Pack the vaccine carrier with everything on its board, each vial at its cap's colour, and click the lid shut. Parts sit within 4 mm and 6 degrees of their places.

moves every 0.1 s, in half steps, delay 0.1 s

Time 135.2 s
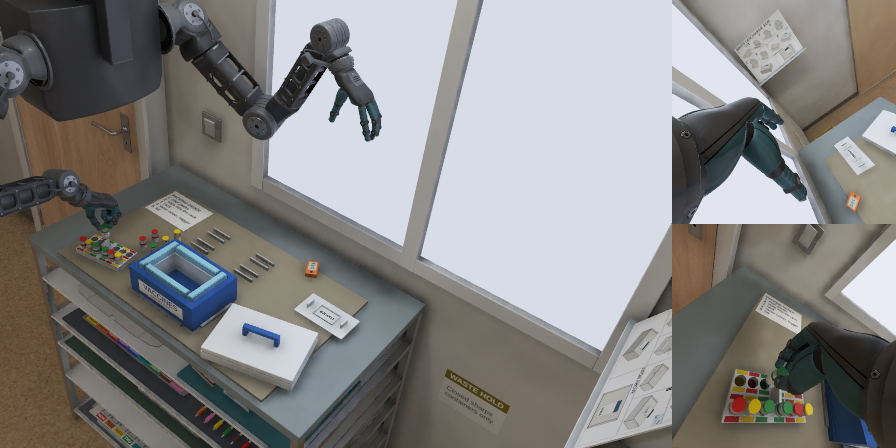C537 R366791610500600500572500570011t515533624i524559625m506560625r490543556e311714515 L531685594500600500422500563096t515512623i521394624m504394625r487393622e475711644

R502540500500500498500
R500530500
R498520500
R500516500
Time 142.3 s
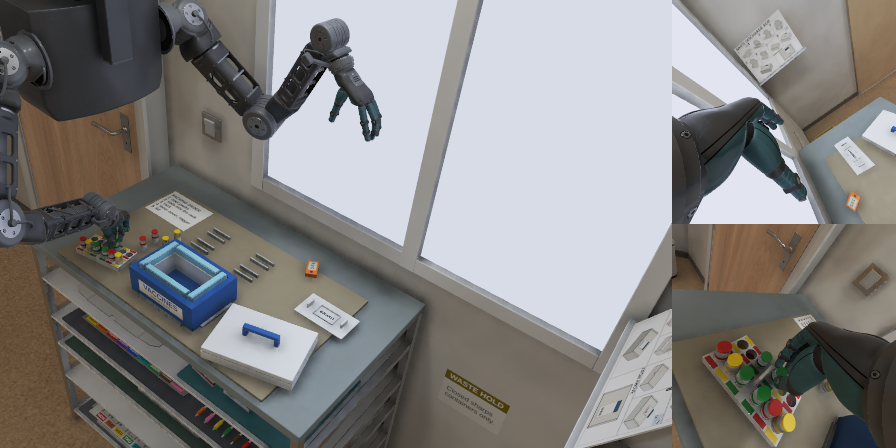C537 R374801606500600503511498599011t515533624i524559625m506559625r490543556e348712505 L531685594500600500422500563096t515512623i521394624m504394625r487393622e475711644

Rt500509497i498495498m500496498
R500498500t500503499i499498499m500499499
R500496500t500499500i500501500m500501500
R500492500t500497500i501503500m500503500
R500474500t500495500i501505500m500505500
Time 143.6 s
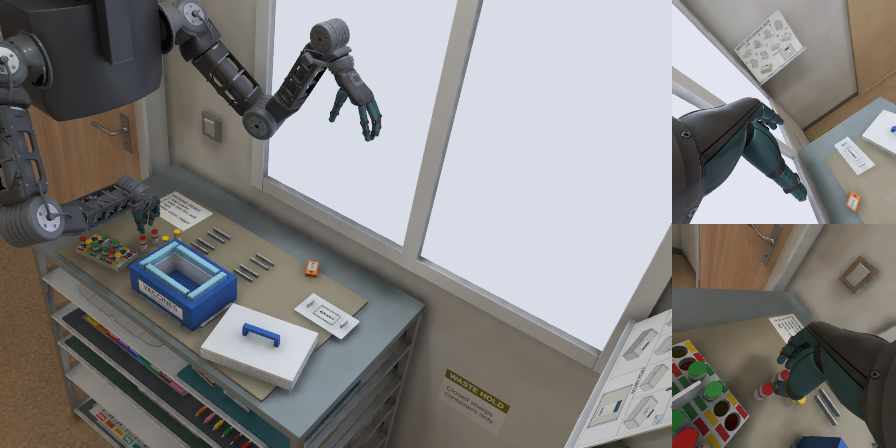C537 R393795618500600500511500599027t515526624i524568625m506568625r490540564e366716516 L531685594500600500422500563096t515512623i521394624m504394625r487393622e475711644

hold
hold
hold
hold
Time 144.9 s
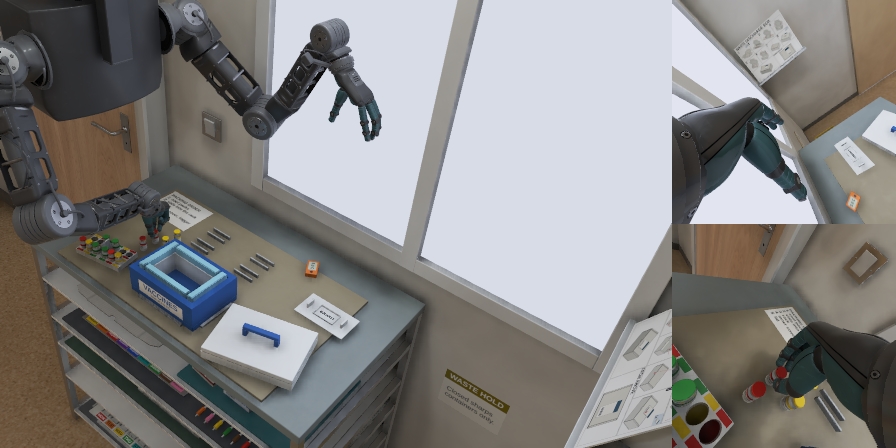C537 R399802622500600500511500599017t515530624i523562626m506562625r490540566e368718521 L531685594500600500422500563096t515512623i521394624m504394625r487393622e475711644

R500502500t500503500i500494500m500495500
Rt500501500i500498500m500499500
R500500500t501507498i499497498m500498498r500500498
R500498498t501512496i499496497m500497497r500500497
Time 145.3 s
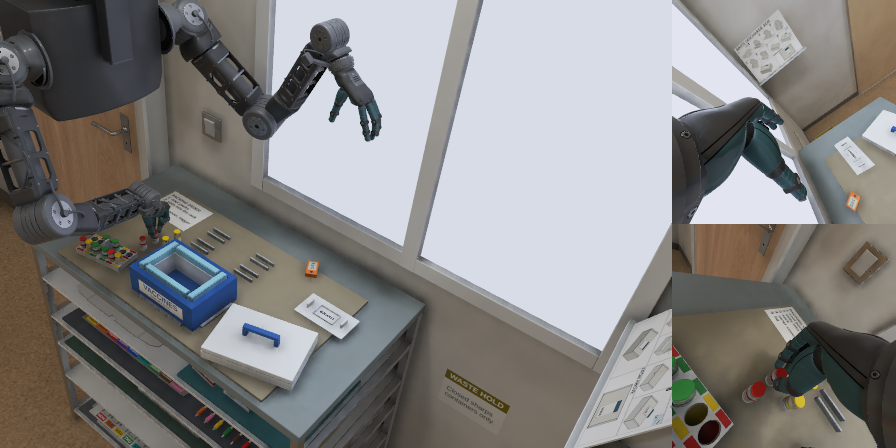C537 R399803622500600500511500599013t515530625i524559626m506559626r490540566e369718521 L531685594500600500422500563096t515512623i521394624m504394625r487393622e475711644

R500496500t501513496i499495498m500495498
R500492500i499493498m500495498r500500497
R500482500r500500497
R500462498m500494498
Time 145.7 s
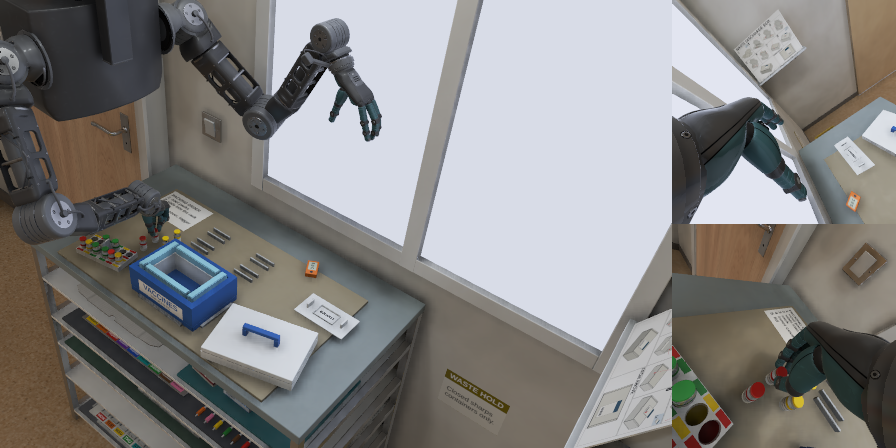C537 R399801622500600500511500599011t515533624i524559625m506559625r490540562e368718521 L531686594500600500422500563096t515512623i521394624m504394625r487393622e475711644

R494442499r500500497e503484477
R467428493
R435428484502500502500
R405452476r500501497
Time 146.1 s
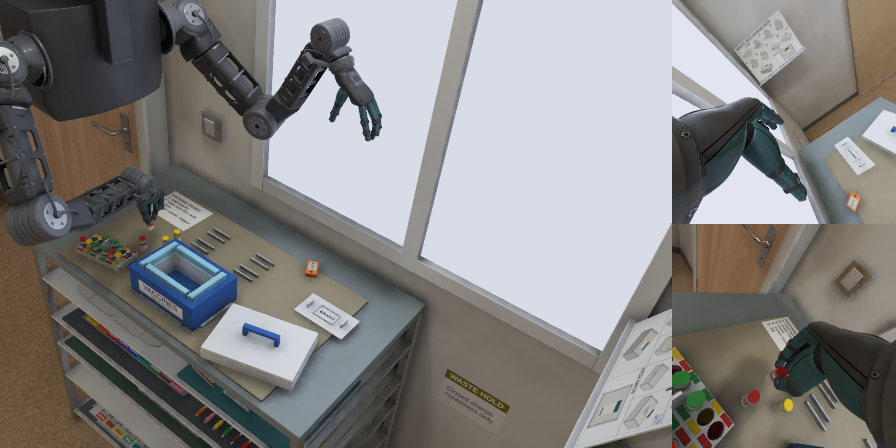C537 R394789621501600500511500599011t515532624i524559625m506558625r490541559e367716516 L531685594500600500422500563096t515512623i521394624m504394625r487393622e475711644

R389482472
R380500472
R384506471502500502500r500501499
R416516478
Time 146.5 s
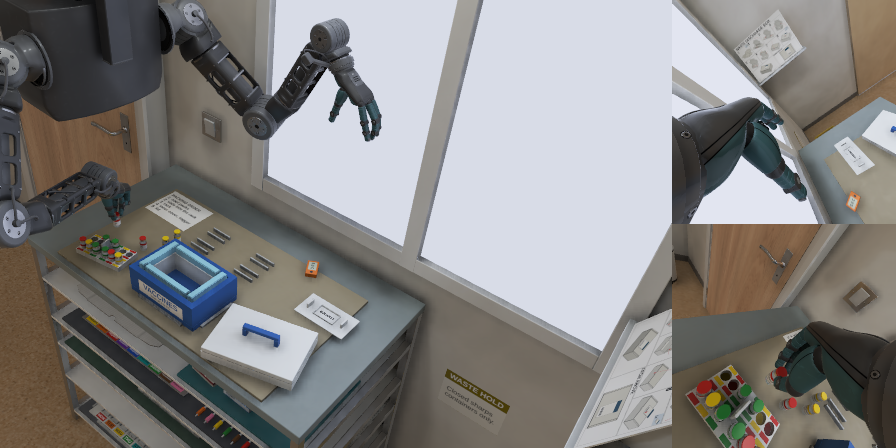C537 R371785615500600501511499599011t515532624i524559625m506558625r490542557e350714507 L531686594500600500422500563096t515512623i521394624m504394625r487393622e475711644

R450524487
R479518495
hold
hold
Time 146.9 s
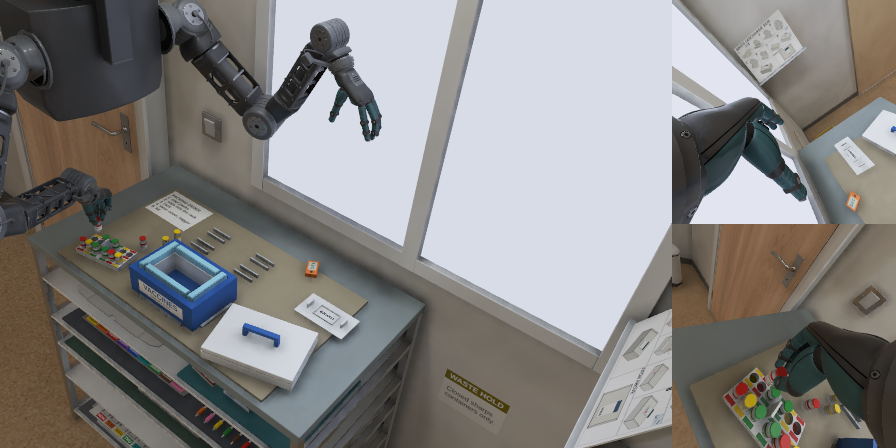C537 R361788612500600502511498599011t515532624i524559625m506558625r490542556e339712505 L531685594500600500422500563096t515512623i521394624m504394625r487393622e475711644

R500500500
hold
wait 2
R500514502495500497500
R500528502491500495500
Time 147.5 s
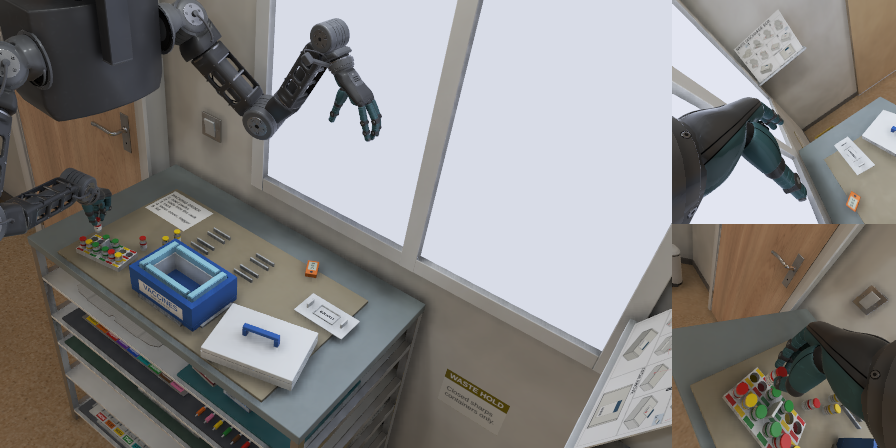C537 R361789612500600501511499599011t515532624i524559625m506558625r490542556e338712505 L531685594500600500422500563096t515512623i521394624m504394625r487393622e475711644

R499540504493500495500
R500546500
R500542498
R500530500
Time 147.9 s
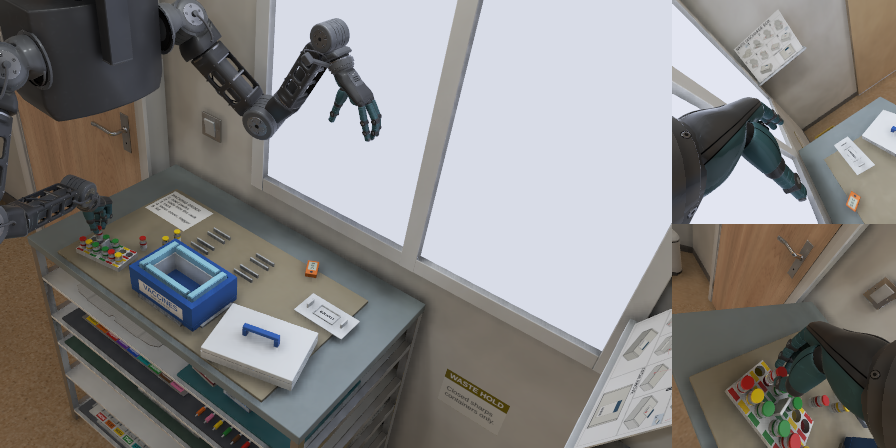C537 R361797612502600497511503599011t515532624i524559625m506558625r490542556e337715508 L531686594500600500422500563096t515512623i521394624m504394625r487393622e475711644

R500522502
R500516500
hold
R500502500
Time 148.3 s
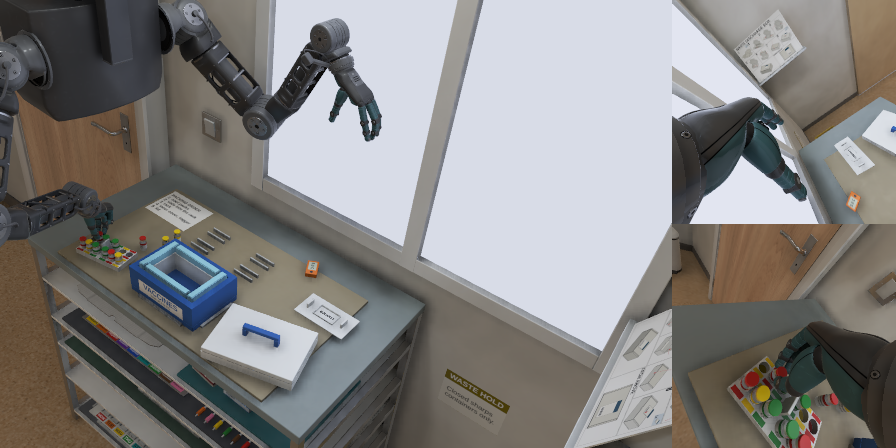C537 R361802612503600497511502599011t515532624i524559625m506558625r490542556e338717510 L531685594500600500422500563096t515512623i521394624m504394625r487393622e475711644

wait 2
Rt501508498i499495498m500496498r500501500
R500498498t500503499i500498499m500499499r500501500
Rt500499500i500501500m500501500r500499500
R500494500t500497500i500503500m500503500r500499500
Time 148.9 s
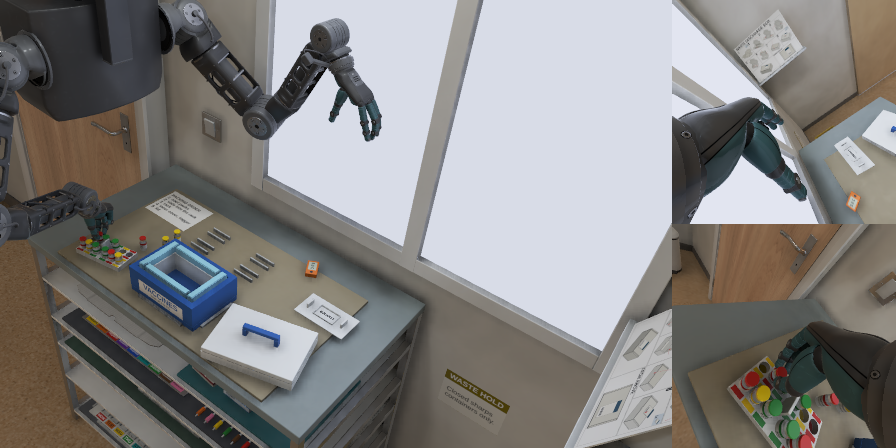C537 R361802612503600497511502599012t515532624i524559625m507559625r490543556e338717510 L531685594500600500422500563096t515512623i521394624m504394625r487393622e475711644

R500472500t500496500i500505500m500505500
R504454501t500500499i500501500m500501500
R519466503500510500500t500496500i500506500m500507500r500500502
R542488510500524502500t500497500r500499505e493508509
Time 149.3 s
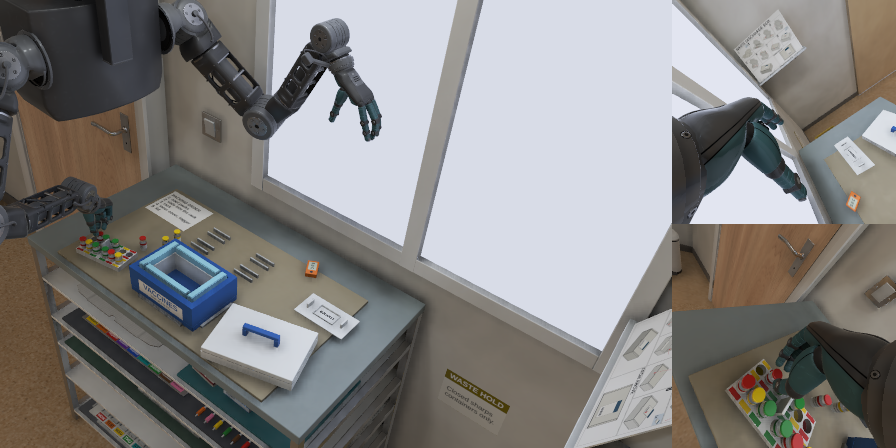C537 R361796612503600497511502599019t515528624i524563625m507563625r490542556e337715508 L531686594500600500422500563096t515512623i521394624m504394625r487393622e475711644

R569500516500540502500t500497501r500499506e488520526
R594500520502552500500r500499506
R605500524502558500500r500499505
R611500524502562500500
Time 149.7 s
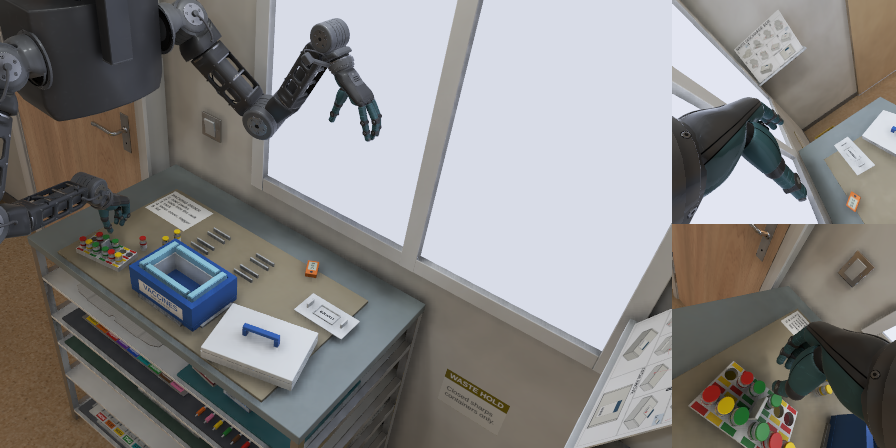C537 R375795615501600498537502593027t515526624i524568625m507568625r490541562e335719513 L531685594500600500422500563096t515512623i521394624m504394625r487393622e475711644

R615500525502564500500r500500502
R613500523502564498500r500500501
R607502522502560498500e505538586
R594502520502554500500
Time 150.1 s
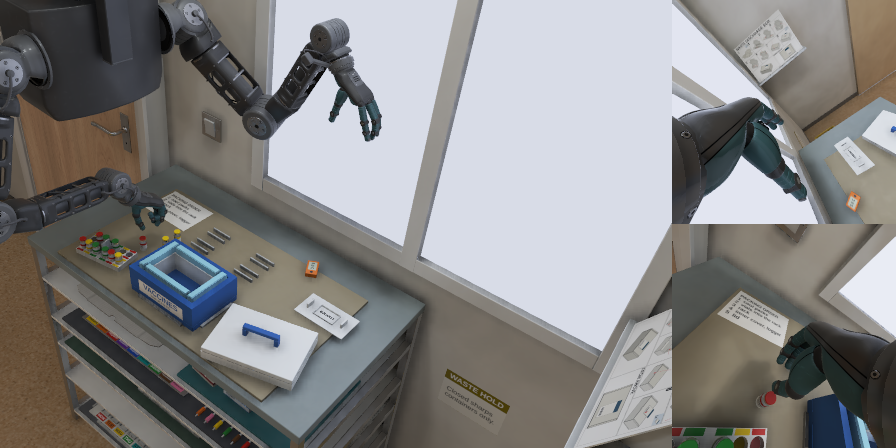C537 R398795620500600499574501567027t515526624i524568625m507568625r490540566e332728530 L531685594500600500422500563096t515512623i521394624m504394625r487393622e475711644

R571504515500538500500
R544504509500524498500
R521504503500512498500
hold
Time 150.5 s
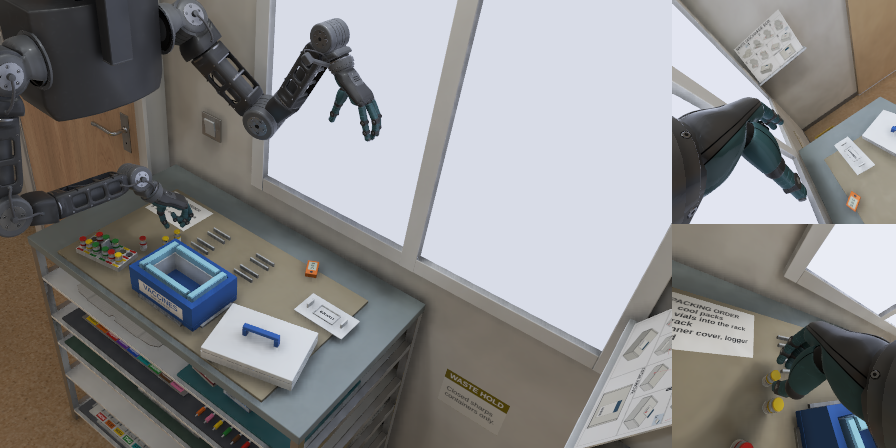C537 R414796624500600500591500542027t515526624i524568625m507568625r490540566e334733543 L531685594500600500422500563096t515512623i521394624m504394625r487393622e475711644

hold
hold
hold
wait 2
R498516500
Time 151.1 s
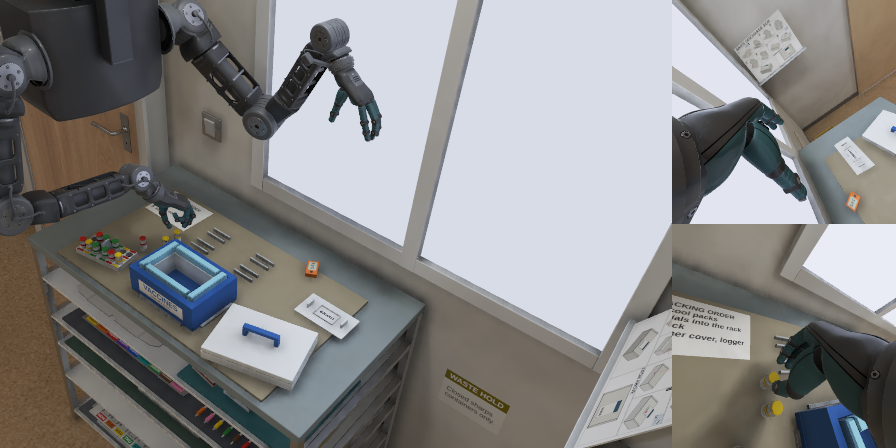C537 R415796624500600500591500540027t515526624i524568625m507568625r490540566e334733544 L531686594500600500422500563096t515512623i521394624m504394625r487393622e475711644

R498532500t500505500i500496500m500495500
R498534500
R500522500t500505500i500495500
R500512500t500505500i500495500m500495500
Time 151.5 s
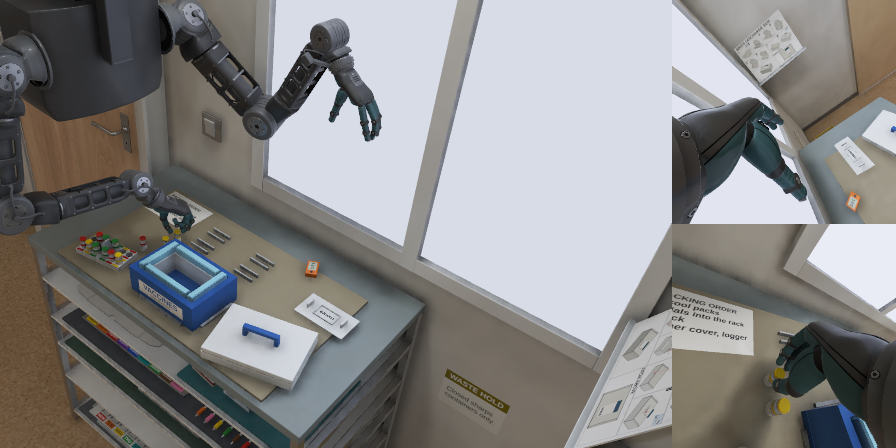C537 R414801624500600500591500541019t515530624i524564625m507564625r490540566e334733545 L531685594500600500422500563096t515512623i521394624m504394625r487393622e475711644

R500506500t500504500i500495500m500495500
Rt500504500i500495500m500495500
R500502500t500502499i499499500m500499500
Rt501508498i499498499m500498499r500500499
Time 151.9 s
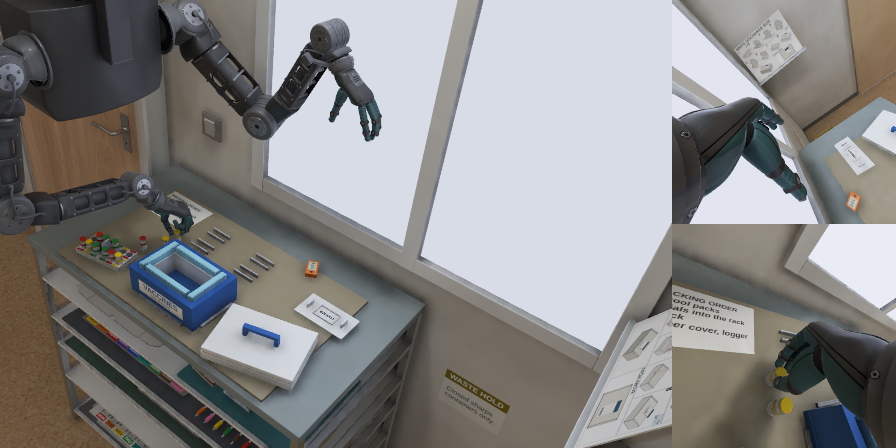C537 R414802624500600500591500541013t515532625i524560626m507560626r490540566e334733546 L531685594500600500422500563096t515512623i521394624m504394625r487393622e475711644

Rt501513496i499496498m499496498r500500497
R498500500t501513496i499494498m499495497
R500496500t501513496i499493498m499493497r500500497
R500490500r500500497
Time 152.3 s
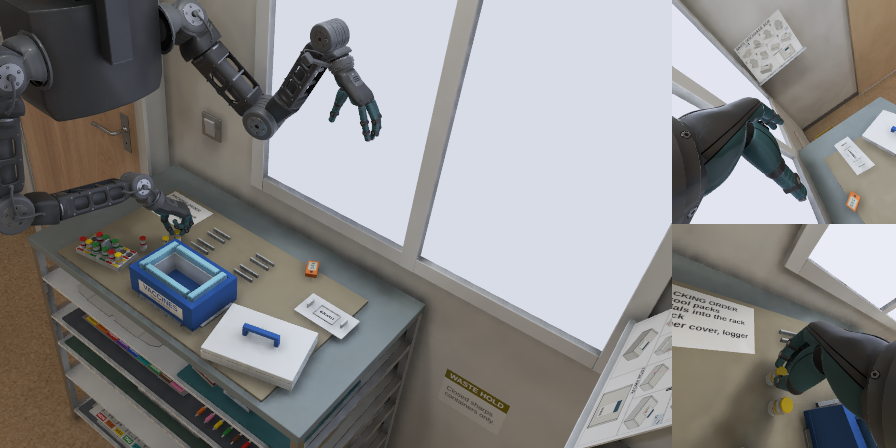C537 R414802624500600500591500540011t515534624i524560625m506561625r490540563e334733546 L531686594500600500422500563096t515512623i521394624m504394625r487393622e475711644

R500484500
R500468500r500500497
R498450498
R489438492500496500500r500501497e496494474
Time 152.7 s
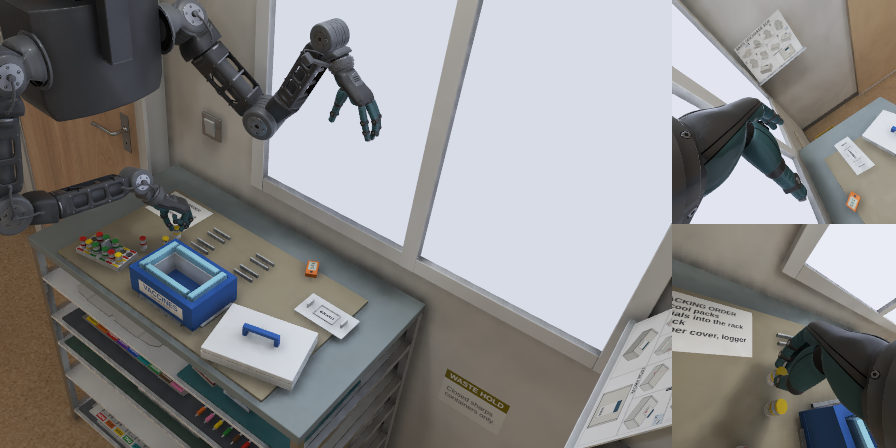C537 R414797624500600500591500541011t515534624i524560625m506560625r490540560e334733545 L531686594500600500422500563096t515512623i521394624m504394625r487393622e475711644

R473436484500492500500e490488461
R447456468498484500500
R422482455498478500500t500512496m500494498r500501498
R407498447500474500500
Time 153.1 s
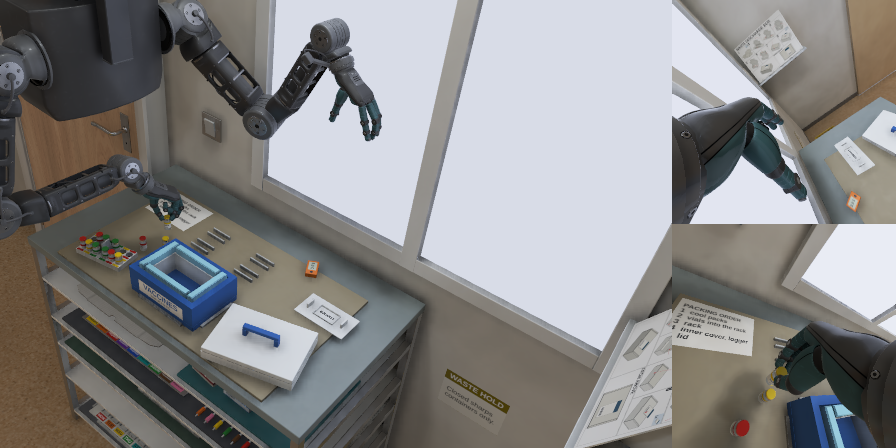C537 R406786619500600499588500548011t515534624i524560625m506560625r490541557e330731537 L531685594500600500422500563096t515512623i521394624m504394625r487393622e475711644

R407500445500474500500
R407502447500474500500r500501499
R414504450500476500500e461444431
R438510463500482502500
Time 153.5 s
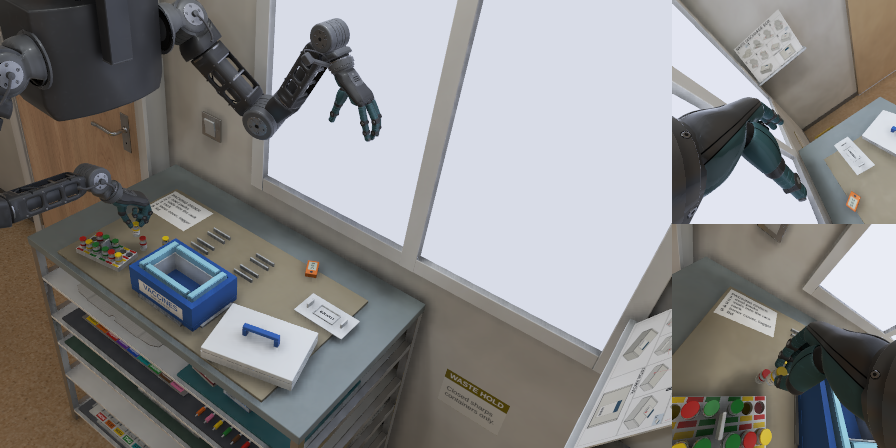C537 R386786608501600500577500564011t515534624i524560625m506561625r490542556e318721520 L531686594500600500422500563096t515512623i521394624m504394625r487393622e475711644

R464514479500488502500
R485510492
hold
hold
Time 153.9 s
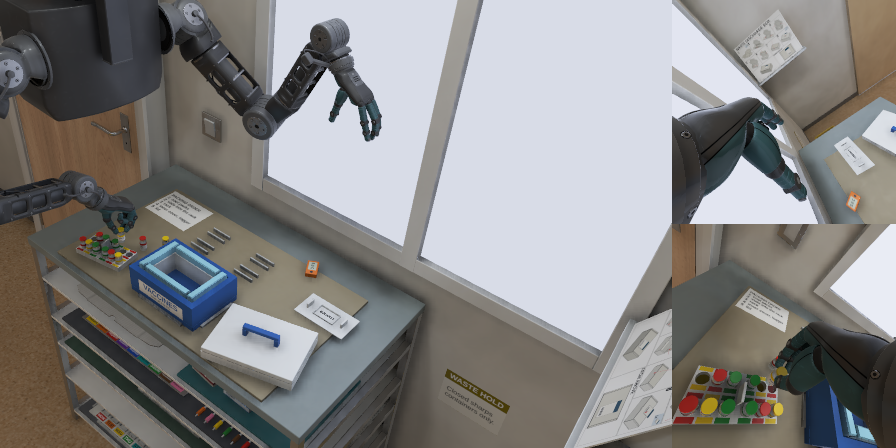C537 R379788603500600500572500570011t515534624i524560625m506561625r490543555e315714513 L531686594500600500422500563096t515512623i521394624m504394625r487393622e475711644

hold
hold
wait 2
R498512498502500498500
R495524497503500495500
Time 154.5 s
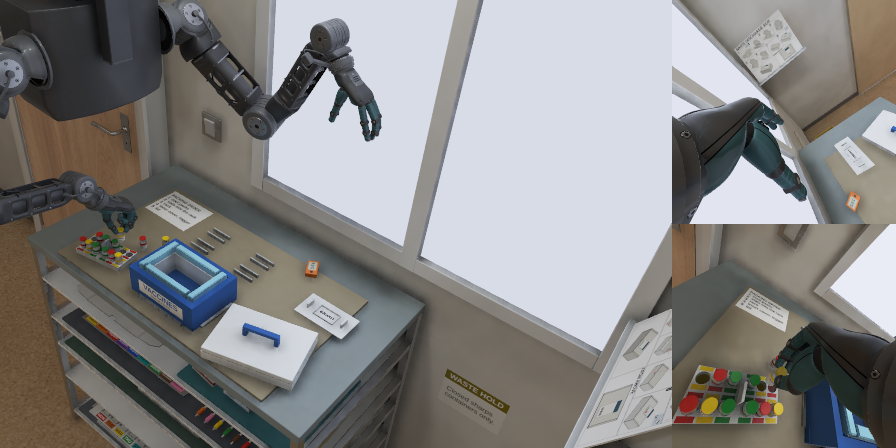C537 R379789603500600500572500570011t515534624i524560625m506561625r490543555e315714513 L531685594500600500422500563096t515512623i521394624m504394625r487393622e475711644

R496538499503500495500
R500544500
R502540500
R502530498
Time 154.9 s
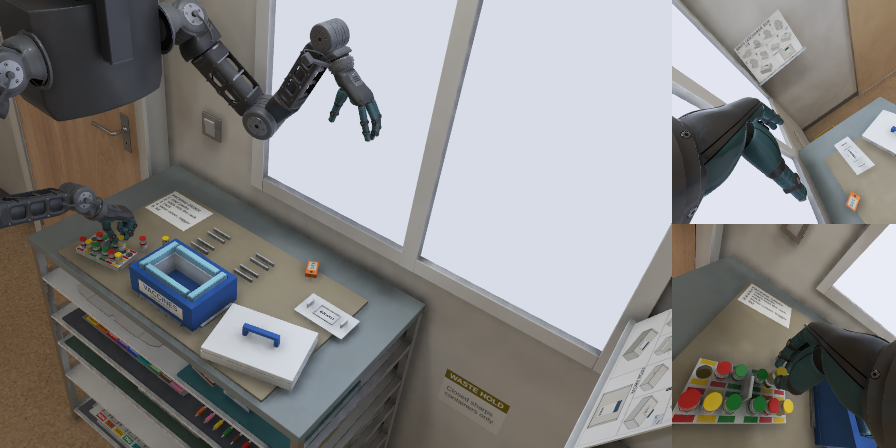C537 R379797603503600501572497570011t515534624i524560625m506561625r490543555e314715514 L531685594500600500422500563096t515512623i521394624m504394625r487393622e475711644

R500522500
R500514502
R500508500
hold
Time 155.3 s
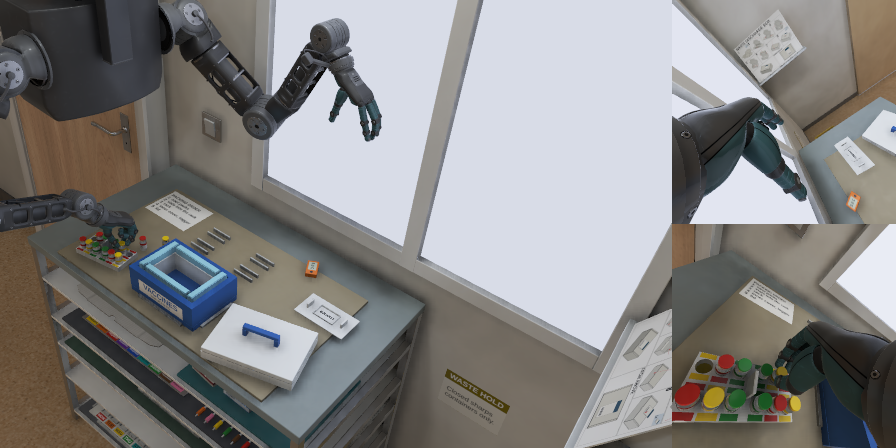C537 R379801603503600501572497570011t515534624i524560625m506561625r490543555e315716516 L531685594500600500422500563096t515512623i521394624m504394625r487393622e475711644

hold
hold
Rt501506499i499497499m500496499
R498498500t500499500i500499500m500499500
Rt500498500i500502500m500502500
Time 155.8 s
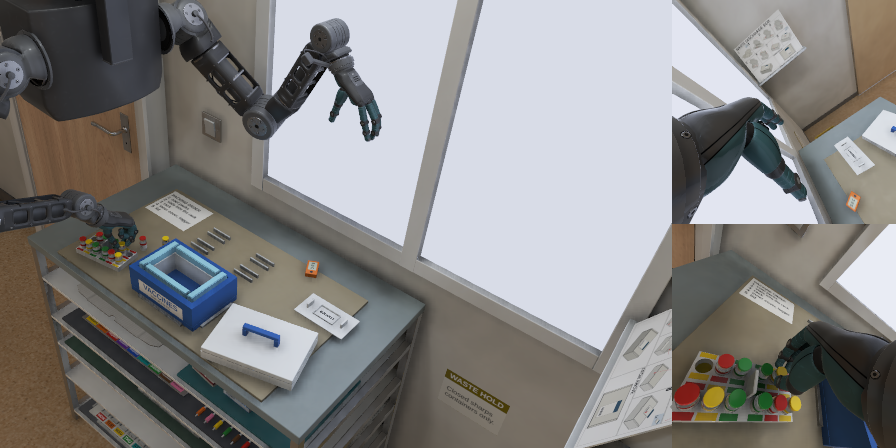C537 R379801603503600501572497570012t515533624i524560625m506561626r490543555e315716516 L531685594500600500422500563096t515512623i521394624m504394625r487393622e475711644

R500494500t500497500i500505500m500505500
R500472500t500496500i500506500m500506500r500499503
R504454501500498500500t500499500i500502500m500502500r500498505
R519468507500488500500t500495500i500504500m500504500r500497506
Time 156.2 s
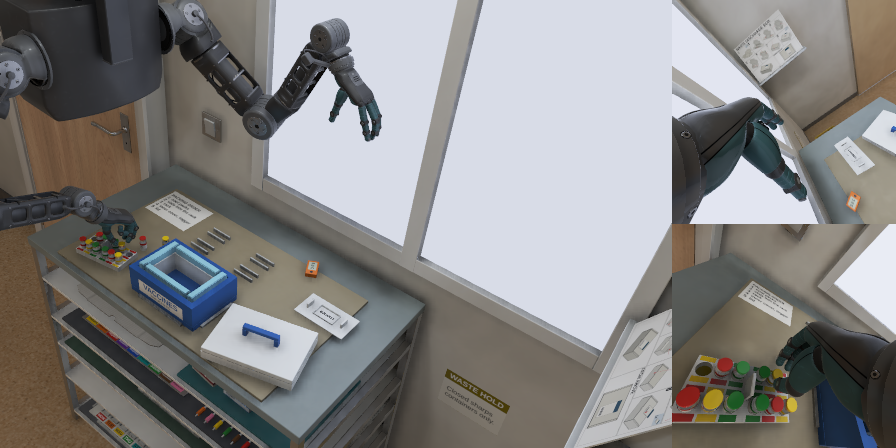C537 R379797603503600501572497570021t514529625i524565625m506566626r490542557e314716515 L531685594500600500422500563096t515512623i521394624m504394625r487393622e475711644

R543490516500472500500r500498506
R571502528498454500500r500500505
R590504533498440502500r500500504
R598506536498434502500e727480490
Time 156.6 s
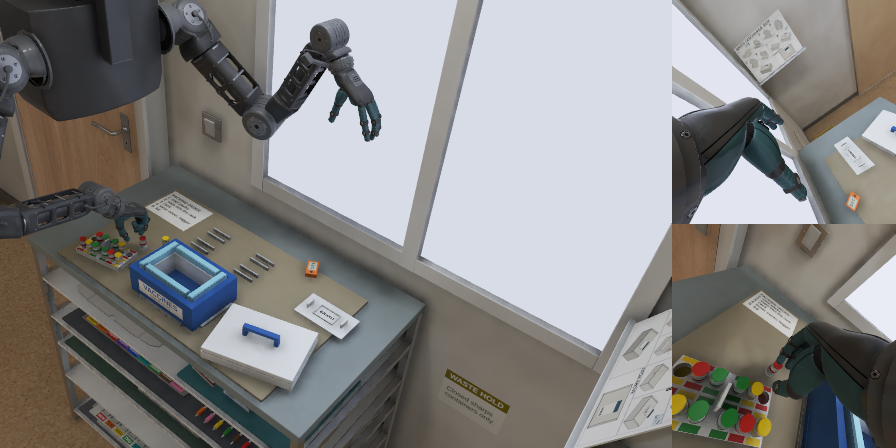C537 R389795607502600501552498585027t514526624i524568625m506569626r490540564e329717512 L531686594500600500422500563096t515512623i521394624m504394625r487393622e475711644

R594506530496436503500t501500500e722456509
R570504524496452503500r500500501e665454521
R545500515498470502500
R519500507500486502500
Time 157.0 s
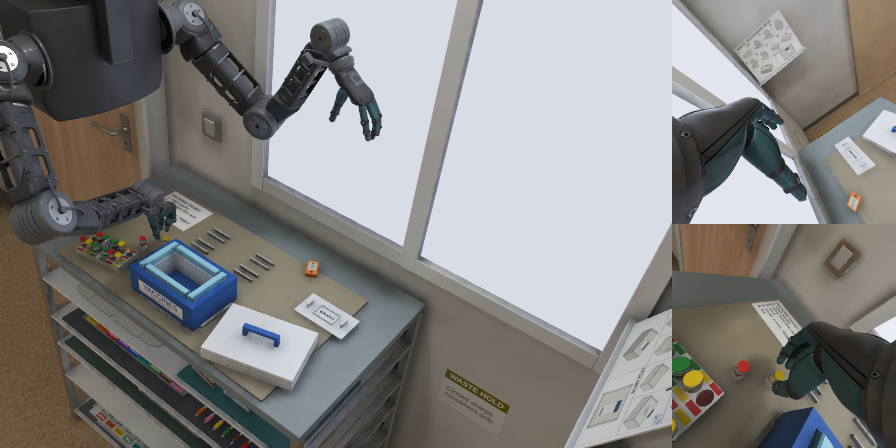C537 R406796613501600499515501599028t515526624i524568625m506569626r490540566e372711513 L531685594500600500422500563096t515512623i521394624m504394625r487393622e475711644

hold
hold
R500500500
hold
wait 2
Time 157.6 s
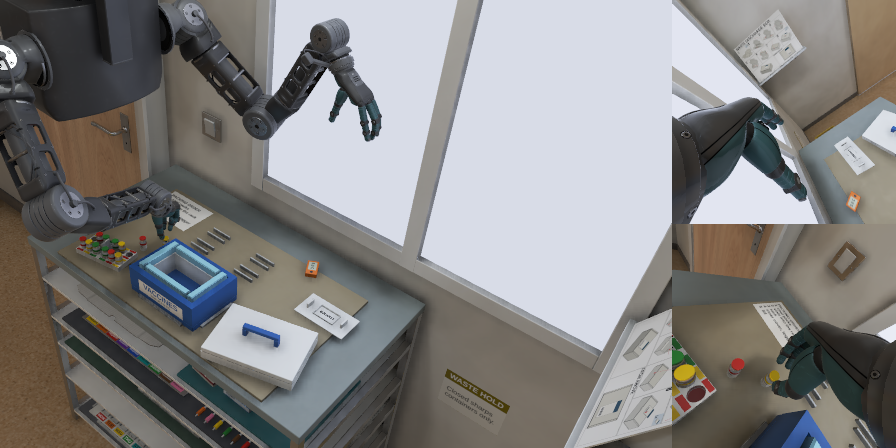C537 R408795614500600500511500599028t515526624i524568625m506569626r490540566e378709515 L531686594500600500422500563096t515512623i521394624m504394625r487393622e475711644

R501518504
R503534506t500505500i499495500m501494500e493520519
R501534506e487522518
R500522502t500505500i500495500m500494500e484518513
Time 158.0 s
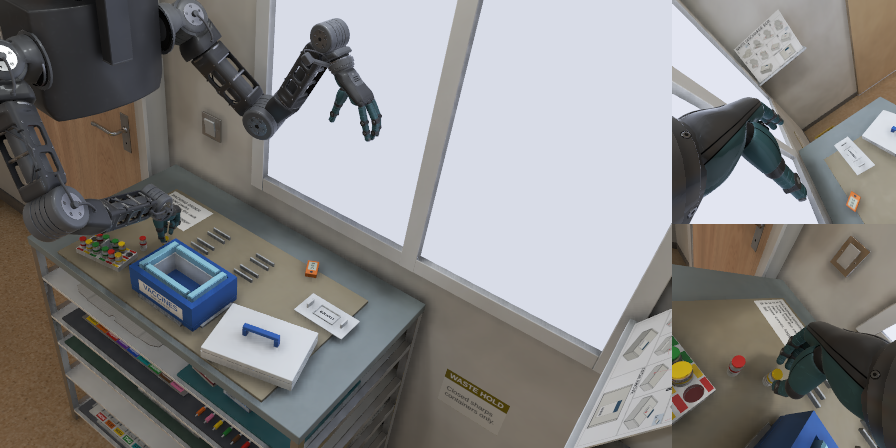C537 R408800615500600500511500599023t515528624i524566625m506566626r490540566e377711516 L531685594500600500422500563096t515512623i521394624m504394625r487393622e475711644

R500512500t500505500i500495500m500494500e485514506
R500506500t500504500i500495500m500494500e486512504
R500504500t500504500i500495500m500494500e490508502
Rt500502499i500499499m500498499
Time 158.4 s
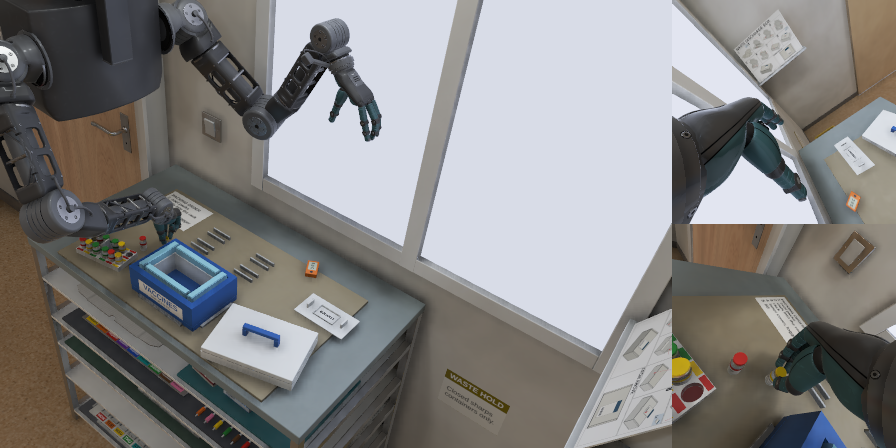C537 R408802615500600500511500599014t515531625i524561626m507560626r490540566e374714518 L531686594500600500422500563096t515512623i521394624m504394625r487393622e475711644

Rt500508498i499497499m500497498r500500499
R500500500t501513496i499495498m499496497r500500497
R500498500t501514496i499494498m499494497
R500496500t501514496i499493498m499493497r500500497
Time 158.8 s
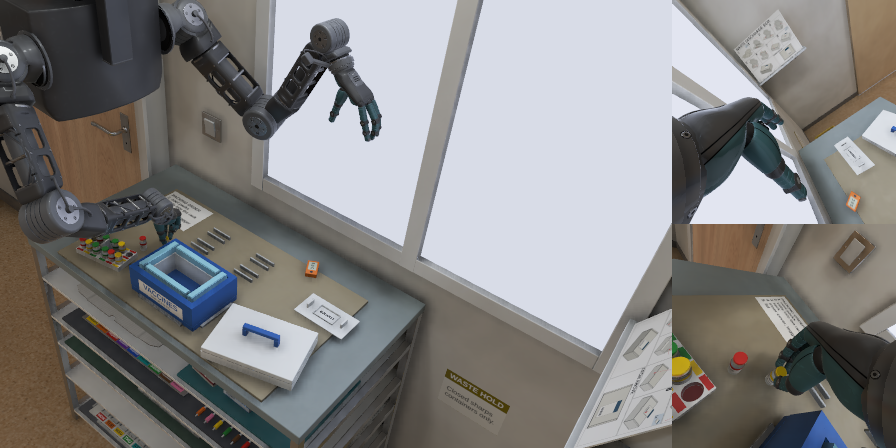C537 R408803615500600500511500599011t515533624i524560626m506559625r490540564e373714518 L531686594500600500422500563096t515512623i521394624m504394625r487393622e475711644

R500492500r500500497
R500482500
R498462500m500494498r500500497
R492440499
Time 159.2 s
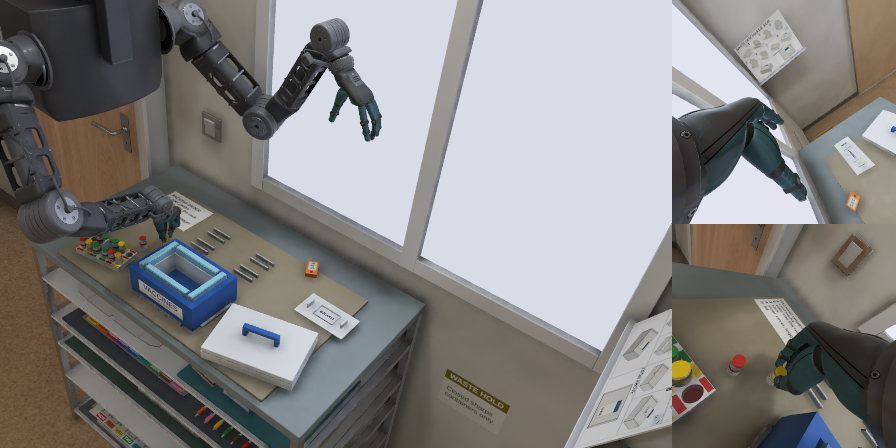C537 R408801615500600500511500599011t515533624i524560626m506558625r490540561e373714518 L531685594500600500422500563096t515512623i521394624m504394625r487393622e475711644

R465426499i498492498r500501497
R431428500502498500500
R399454501
R383482500i499492497r500501498
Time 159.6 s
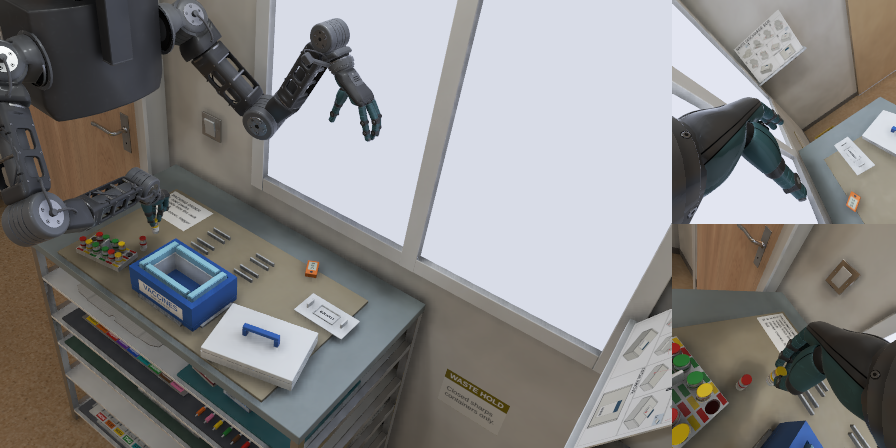C537 R398785615501600500511499599011t515533624i523560626m506558626r490541558e368711511 L531685594500600500422500563096t515512623i521394624m504394625r487393622e475711644

R375496501
R374500499
R377504501502500500500r500501499
R383508500
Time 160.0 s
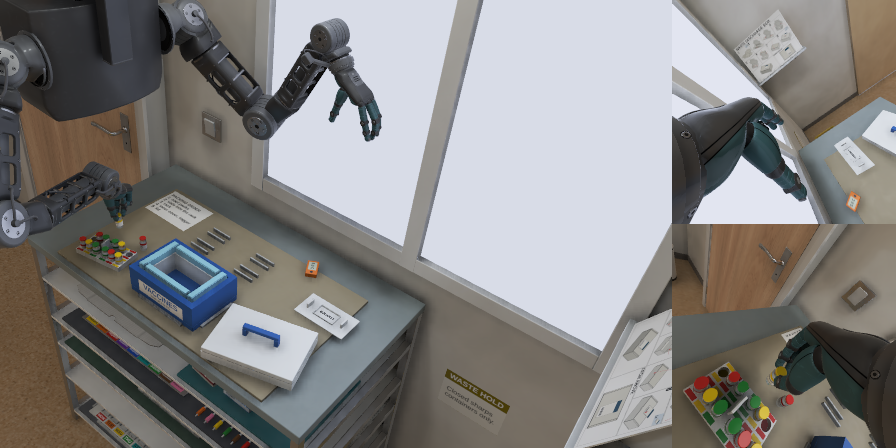C537 R372784615501600501511499599011t515533624i524560626m506558626r490542556e349714507 L531685594500600500422500563096t515512623i521394624m504394625r487393622e475711644

R411516499
R445522500
R476518502
hold
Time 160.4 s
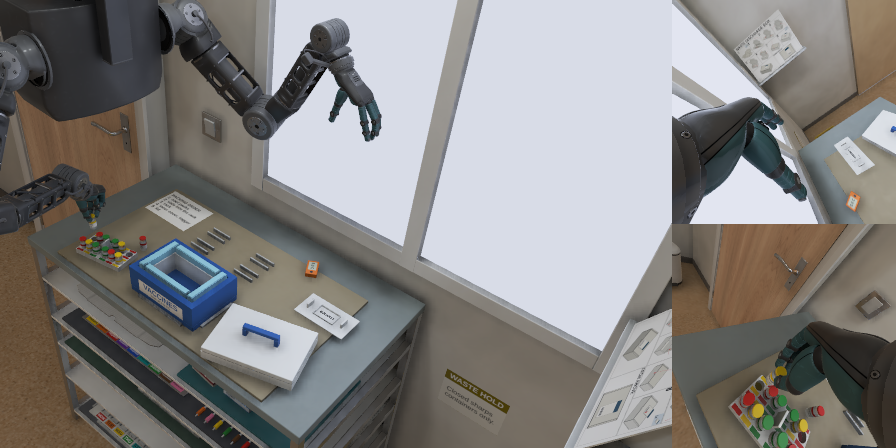C537 R355788615501600501511499599011t515533624i524560626m506558626r490543556e333713506 L531685594500600500422500563096t515512623i521394624m504394625r487393622e475711644

hold
hold
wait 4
R504514501499500504500
R506528501497500509500
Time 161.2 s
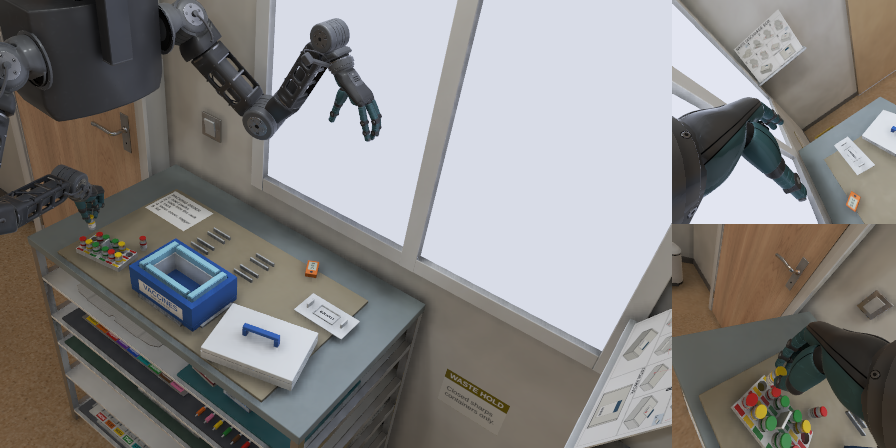C537 R355788615501600501511499599011t515533624i524560626m506558626r490543556e333714507 L531686594500600500422500563096t515512623i521394624m504394625r487393622e475711644

R506540501499500508500
R502546500
R500540500
R500530502
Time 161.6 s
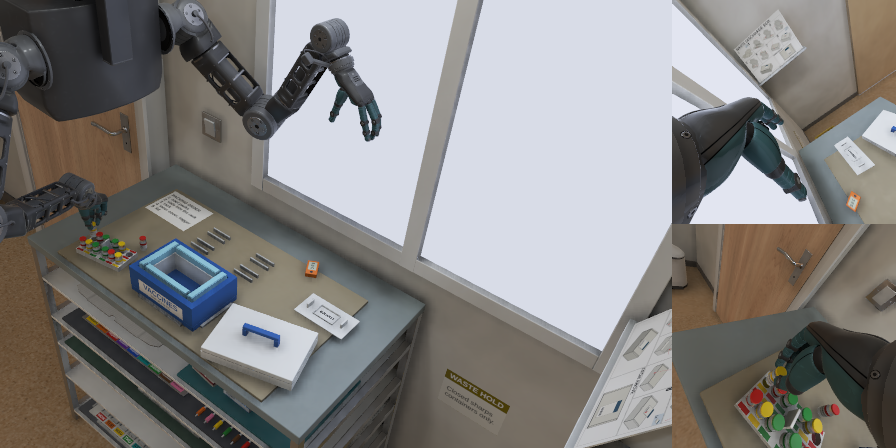C537 R356796615496600500511500599011t515533624i524560626m506558626r490543556e337716509 L531685594500600500422500563096t515512623i521394624m504394625r487393622e475711644

R500522500
R500516498
R498508500
hold
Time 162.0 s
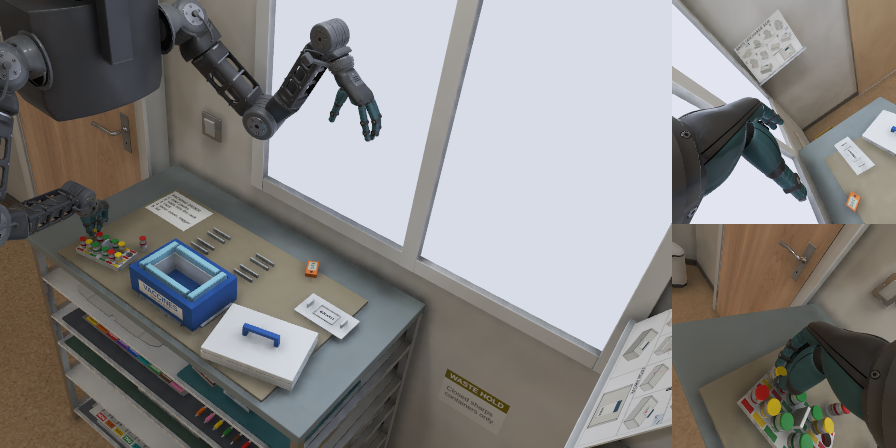C537 R356801615496600501511500599011t515533624i524560626m506558626r490543556e338717510 L531685594500600500422500563096t515512623i521394624m504394625r487393622e475711644

hold
hold
Rt501507498i499496499m500497499
R500498500t500501500i500499500m500499500
R500496500t500498500i500502500m500502500
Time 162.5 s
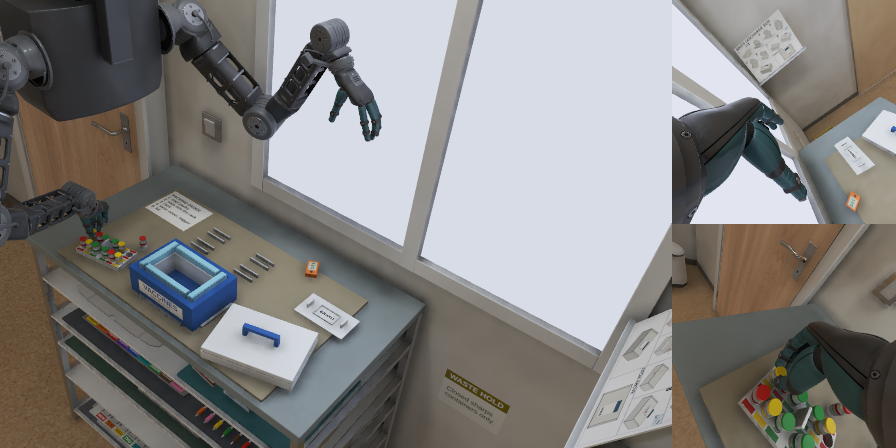C537 R356802615496600501511500599011t515533624i524560626m506559626r490543556e338717511 L531685594500600500422500563096t515512623i521394624m504394625r487393622e475711644

R502492500t500496500i500504500m500504500
R502474500t500494499i500507499m500508499r500499502e501492492
R504456499500502500500t500499500i500501500m500503500r500498504e496488486
R522466499500514498500t500496500i500505500m500506500r500499505e487494492
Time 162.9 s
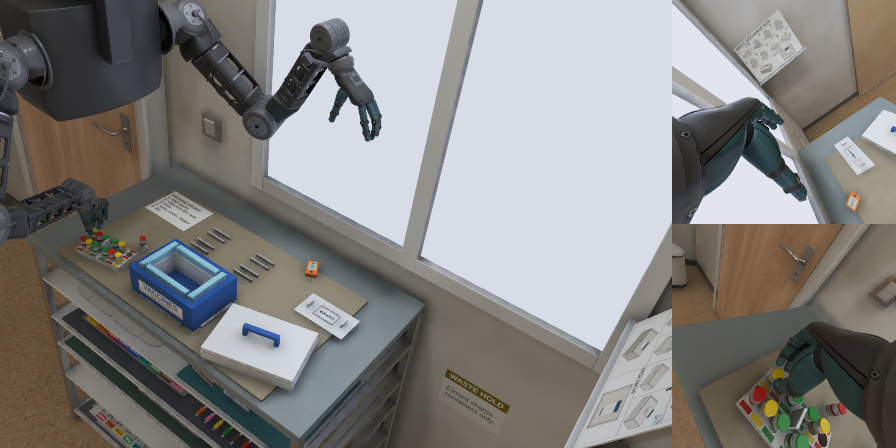C537 R356798615496600501511500599021t515528624i524565625m506564625r490542557e338717510 L531685594500600500422500563096t515512623i521394624m504394625r487393622e475711644

R550488496498528498500i500503500r500499506e476502504
R584498495498546498500r500499506e465512520
R608500494497560496500e458520533
R616502492497566496500r500500503e462528542
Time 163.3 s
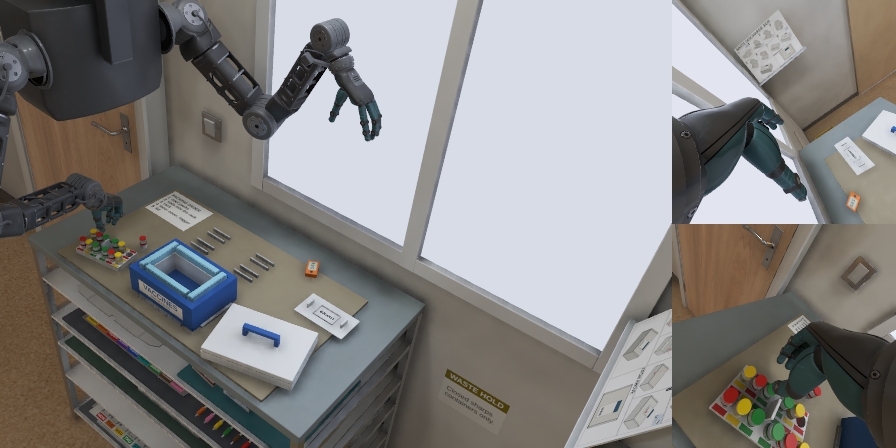C537 R369795614497600500536501593028t515526624i524568625m506568626r490540564e333717511 L531685594500600500422500563096t515512623i521394624m504394625r487393622e475711644

R612504493499564496500
R586506493499548496500
R554506498499530496500
R526506498498514498500
